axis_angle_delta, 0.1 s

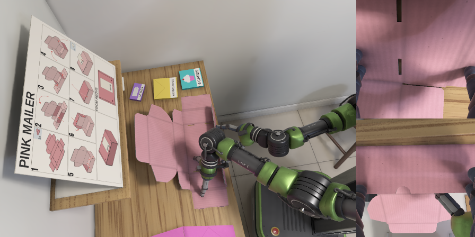R 515 -136 885, 75 15 -64, -24 97 -6, 126, tips 0 -76 146, 12 74 146, -12 75 147. L 597 -7 837, 21 2 -98, -20 98 -2, 126, tips 0 75 146, 12 -75 146, -12 -74 147. Base. Camera 603 267 1966, 9 -42 -90, -99 -10 -5

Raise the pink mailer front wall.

right position: -3.6 -1.3 1.8; rotation: -0.33 0.43 -0.84 0.2; thumb: 0.0 0.0 0.0; middle: 0.0 -0.3 0.1
left position: -0.2 0.1 -0.9; rotation: -0.43 0.31 -0.85 0.6; gripper: 11.8; thumb: 0.0 -0.5 0.3; index: 0.0 0.7 0.3; middle: 0.0 0.0 0.0
